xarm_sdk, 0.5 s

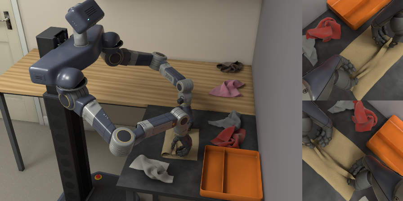R 493 -28 27, -53 2 -85, 81 31 -50, 18, tips 15 30 125, 21 64 126, 4 63 126, -12 64 122, -28 66 110. L 472 134 28, -51 -16 -85, -86 13 50, 18, tips 15 -30 124, 21 -63 126, 4 -64 125, -13 -64 122, -28 -66 109. Base. Camera 761 -1295 1129, -25 81 -54, 96 29 -1
right.set_servo_cartesian([493.1, -27.8, 27.4, -149.7, -10.6, 104.9])
right.set_gripper_position(163)
right.move_thumb(15.3, 30.1, 124.9)
right.move_index(21.2, 63.7, 125.8)
right.move_middle(3.7, 63.3, 125.5)
right.move_ring(-12.2, 64.0, 121.9)
right.move_little(-27.8, 65.6, 109.6)
left.set_servo_cartesian([472.3, 133.8, 27.9, 149.7, -11.5, -91.8])
left.set_gripper_position(162)
left.move_thumb(15.2, -30.1, 124.4)
left.move_index(21.3, -63.2, 125.6)
left.move_middle(3.9, -63.7, 125.5)
left.move_ring(-12.7, -63.9, 121.7)
left.move_little(-27.7, -65.7, 108.9)
base.move(0.0, 0.0, 0.0)

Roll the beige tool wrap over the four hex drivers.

right.set_servo_cartesian([494.8, -27.4, 34.8, -152.0, -10.1, 105.5])
right.set_gripper_position(312)
right.move_thumb(15.3, 19.1, 124.9)
right.move_index(21.2, 74.7, 125.8)
right.move_middle(3.7, 74.3, 125.6)
right.move_ring(-12.2, 74.5, 121.9)
right.move_little(-27.8, 75.6, 109.6)
left.set_servo_cartesian([473.9, 133.0, 35.9, 151.9, -11.1, -92.3])
left.set_gripper_position(328)
left.move_thumb(15.2, -18.1, 124.3)
left.move_index(21.3, -75.7, 125.6)
left.move_middle(3.9, -75.7, 125.5)
left.move_ring(-12.2, -73.4, 121.7)
left.move_little(-27.7, -77.2, 108.9)
